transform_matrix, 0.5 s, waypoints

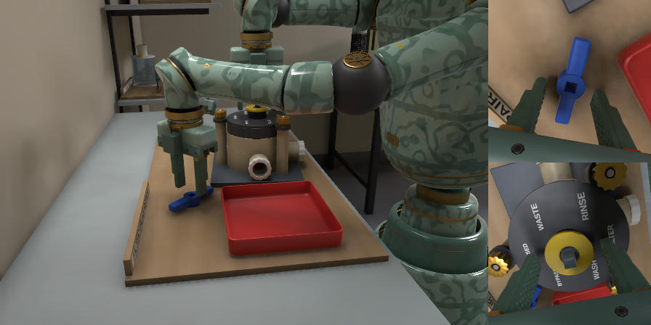R 490 6 167, -1 -1 -100, -100 10 1, 65. L 645 166 53, -1 -1 -100, -69 72 -1, 48. Base. Camera 621 858 372, -11 -92 -37, -99 12 -2
right matrix: -0.098 -0.995 -0.007 0.490 -0.995 0.098 -0.005 0.006 0.006 0.006 -1.000 0.167; gripper: 0.065
left matrix: -0.720 -0.694 -0.005 0.645 -0.694 0.720 -0.013 0.166 0.013 -0.006 -1.000 0.053; gripper: 0.048
base: 0.000 0.000 0.000

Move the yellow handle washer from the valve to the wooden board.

right matrix: -0.095 -0.995 -0.009 0.490 -0.995 0.095 -0.005 0.006 0.006 0.008 -1.000 0.167; gripper: 0.025
left matrix: -0.714 -0.700 -0.008 0.644 -0.700 0.714 -0.014 0.167 0.016 -0.005 -1.000 0.075
